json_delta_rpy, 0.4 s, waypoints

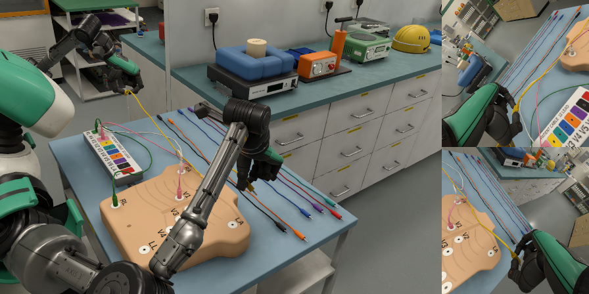R 508 -342 1039, -16 -4 -99, 92 36 -16, 1, tips 18 36 106, 19 58 108, 7 45 62, -10 43 56, -22 42 50. L 470 212 1044, -8 11 -99, -96 26 10, 1, tips 17 -35 106, 18 -58 108, 7 -45 63, -10 -43 55, -22 -42 51. Base. Camera 94 -792 1523, 51 68 -53, 82 -57 5

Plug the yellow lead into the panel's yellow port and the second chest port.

{"right": {"position": {"x": -16.3, "y": 35.0, "z": -18.9}, "rotation": {"roll": 12.7, "pitch": 5.0, "yaw": 7.2}, "grip": 0.00, "thumb": {"thumb_x": -0.1, "thumb_y": 4.1, "thumb_z": -2.1}, "index": {"index_x": 0.6, "index_y": -5.0, "index_z": -3.0}, "middle": {"middle_x": 0.0, "middle_y": -0.3, "middle_z": 0.5}, "ring": {"ring_x": -0.5, "ring_y": -0.2, "ring_z": -0.1}, "little": {"little_x": 0.7, "little_y": -0.9, "little_z": 0.5}}, "left": {"position": {"x": -28.7, "y": 3.3, "z": -13.9}, "rotation": {"roll": -14.6, "pitch": 4.4, "yaw": -5.4}, "grip": 0.00, "thumb": {"thumb_x": 2.0, "thumb_y": -13.0, "thumb_z": -8.0}, "index": {"index_x": 2.3, "index_y": 12.0, "index_z": -7.0}, "middle": {"middle_x": 0.0, "middle_y": 0.0, "middle_z": -0.1}, "ring": {"ring_x": -0.1, "ring_y": -0.3, "ring_z": -0.2}, "little": {"little_x": 0.6, "little_y": 0.4, "little_z": 0.4}}, "base": {"forward": -0.1, "left": 0.0, "turn_left": 0.0}}
